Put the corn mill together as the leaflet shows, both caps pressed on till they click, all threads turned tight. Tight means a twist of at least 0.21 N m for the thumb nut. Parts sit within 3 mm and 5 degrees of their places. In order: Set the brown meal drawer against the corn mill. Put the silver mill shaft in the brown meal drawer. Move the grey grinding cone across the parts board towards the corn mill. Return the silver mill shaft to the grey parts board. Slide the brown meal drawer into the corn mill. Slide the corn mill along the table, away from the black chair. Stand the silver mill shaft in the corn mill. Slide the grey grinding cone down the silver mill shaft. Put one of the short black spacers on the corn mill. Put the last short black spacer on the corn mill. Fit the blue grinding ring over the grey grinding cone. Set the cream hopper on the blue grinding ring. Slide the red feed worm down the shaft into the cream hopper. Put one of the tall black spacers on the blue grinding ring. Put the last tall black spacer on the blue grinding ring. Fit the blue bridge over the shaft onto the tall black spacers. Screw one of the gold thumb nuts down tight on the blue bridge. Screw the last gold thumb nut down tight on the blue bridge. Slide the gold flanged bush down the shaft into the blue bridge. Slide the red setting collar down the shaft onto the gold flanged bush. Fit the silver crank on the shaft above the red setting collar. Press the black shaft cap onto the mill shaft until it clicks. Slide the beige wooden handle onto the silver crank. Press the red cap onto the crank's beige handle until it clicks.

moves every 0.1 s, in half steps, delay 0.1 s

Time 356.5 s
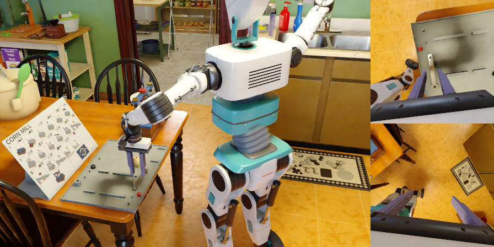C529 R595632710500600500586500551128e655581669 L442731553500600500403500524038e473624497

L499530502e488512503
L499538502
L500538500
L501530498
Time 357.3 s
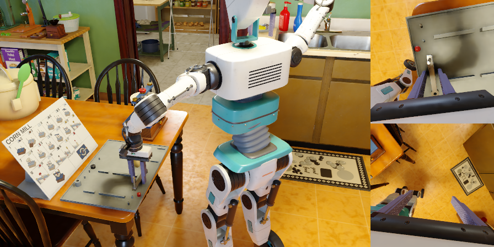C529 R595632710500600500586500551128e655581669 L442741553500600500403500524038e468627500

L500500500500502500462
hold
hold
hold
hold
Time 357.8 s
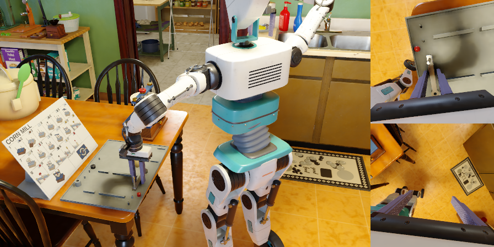C529 R595632710500600500586500551128e655581669 L442741553500600500403500525019e468627500

hold
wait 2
L499476502
L499452506
L502446516500510500500e521490487
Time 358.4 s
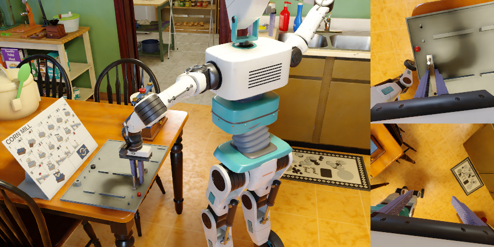C529 R595632710500600500586500551128e655581669 L442739553500600500403500525018e469626499

L503452528500520500500
L502460540500528500500
L503464547500536500500
L502464551500538500500
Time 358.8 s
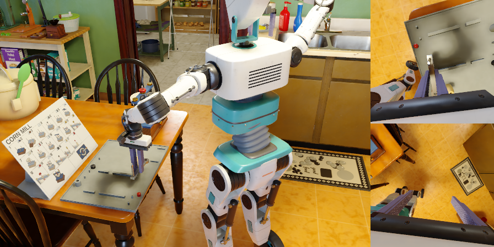C529 R595632710500600500586500551128e655581669 L443729558500600500407500537018e470625499

L503464554500538500500
L503464554500538500500
L503464554500538500500
L503464554502538501500e467512525
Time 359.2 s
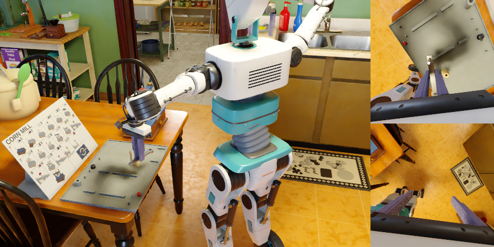C529 R595632710500600500586500551128e655581669 L443721570500600499422500563018e462625503

Re502504505 L503464554503538499500e467514525
L503464554500538500500e463512530
L504464552500536500500
L503464554500536500500
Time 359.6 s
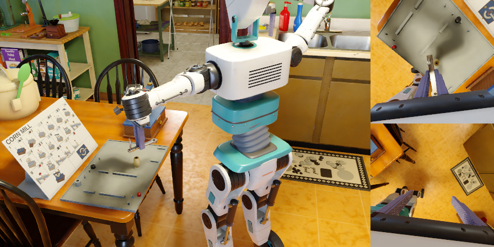C529 R595632710500600500586500551128e655581669 L443713581500600500443500582018e454628509

L503464554500538500500
L504464552500538500500
L504464552500538500500
L503462554500538500500
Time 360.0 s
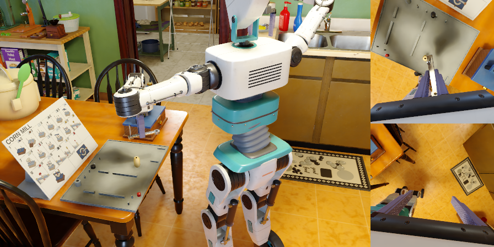C529 R595632710500600500586500551128e655581669 L444705593500600499469500595018e446629519

L503462554500538500500
L503464554501536498500
L504466552501536498500
L502468546502538501500
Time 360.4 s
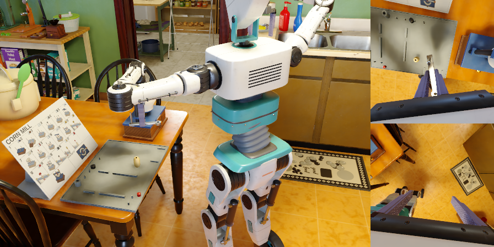C529 R595632710500600500586500551128e655581669 L445697604500600499497501600018e438629530

L501470542502538501500
L503466549500538500500
L504460556500538500500
L504458561500536500500
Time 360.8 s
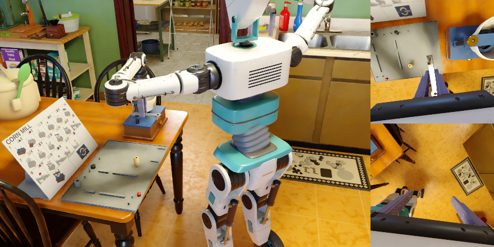C529 R595632710500600500586500551128e655581669 L445690615500600500526500597018e433629541

L504460561500536500500
L503462563502538501500
L503466563502538501500e494482569
L502474555502538501500e497480557
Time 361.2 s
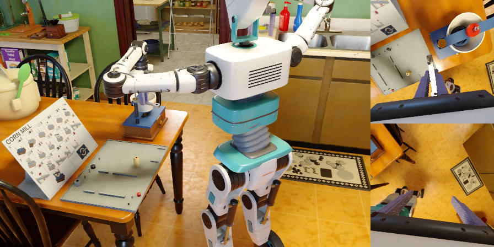C529 R595632710500600500586500551128e655581669 L446682628500600500552500585018e430627556

L502480545500538500500e499486548
L503484543500536500500e500494546
L503484547502536501500e502494546
L504484552502538501500
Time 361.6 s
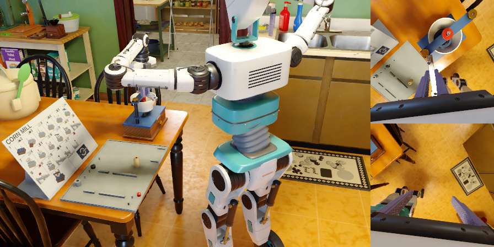C529 R595632710500600500586500551128e655581669 L446677639500600499574500567018e429624568

L503482554500538500500
L503482554500538500500
L504482552502538501500
L504482552502538501500
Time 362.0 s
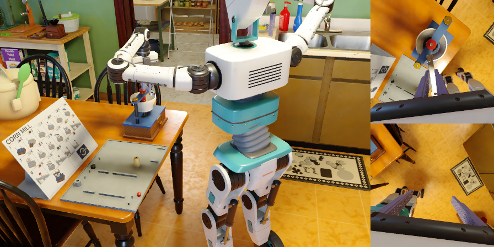C529 R595632710500600500586500551128e655581669 L447674649500600499589500546018e430622579

L503482554501538503500
L503482554501536503500
L504482552500536500500
L502482551500538500500
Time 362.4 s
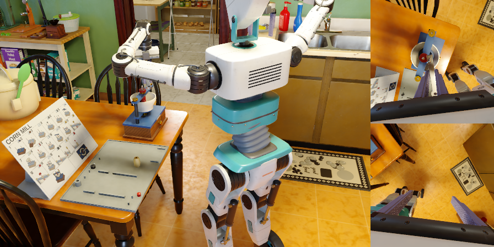C529 R595632710500600500586500551128e655581669 L447670662499600500599501515018e433620591

L501482553502538501500
L504482552502536501500
L503484547502534501500
L502488536502526501500e520484530
